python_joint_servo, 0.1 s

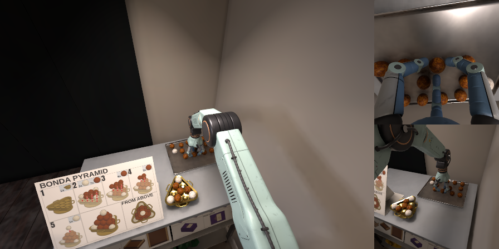R joints 15 55 65 2 54 -61, 602 -169 35, -1 0 -100, 71 71 -1, 38, tips 0 -27 147, 24 14 147, -24 13 146. Torso joints 291. Base. Camera 50 170 739, 72 -37 -59, -46 -89 0
arm.servo_j([0.263, 0.958, 1.140, 0.031, 0.936, -1.067])
arm.gripper.move(0.038)
arm.move_thumb(0.000, -0.027, 0.147)
arm.move_index(0.024, 0.014, 0.147)
arm.move_middle(-0.024, 0.013, 0.146)
torso.move(0.291)
base.move(0.000, 0.000, 0.000)

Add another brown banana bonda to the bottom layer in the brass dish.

arm.servo_j([0.262, 0.967, 1.143, 0.031, 0.924, -1.067])
arm.gripper.move(0.030)
arm.move_thumb(0.000, -0.022, 0.147)
arm.move_index(0.020, 0.011, 0.147)
arm.move_middle(-0.021, 0.012, 0.146)
